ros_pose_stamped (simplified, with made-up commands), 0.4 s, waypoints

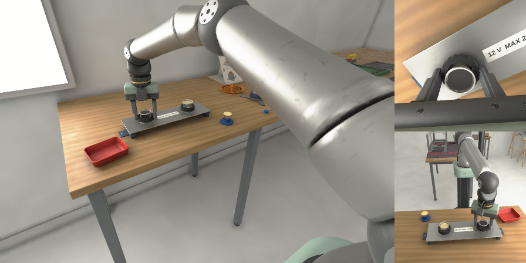R 744 0 52, 0 0 -100, -39 -92 0, 57. Base. Camera 85 203 401, 71 -47 -53, -54 -84 2
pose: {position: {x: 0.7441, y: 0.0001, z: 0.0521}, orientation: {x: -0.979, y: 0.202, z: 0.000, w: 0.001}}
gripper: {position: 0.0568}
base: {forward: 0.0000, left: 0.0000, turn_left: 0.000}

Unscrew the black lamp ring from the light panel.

pose: {position: {x: 0.7441, y: -0.0005, z: 0.0521}, orientation: {x: -0.979, y: 0.205, z: 0.000, w: 0.001}}
gripper: {position: 0.0668}
base: {forward: 0.0000, left: 0.0001, turn_left: 0.000}
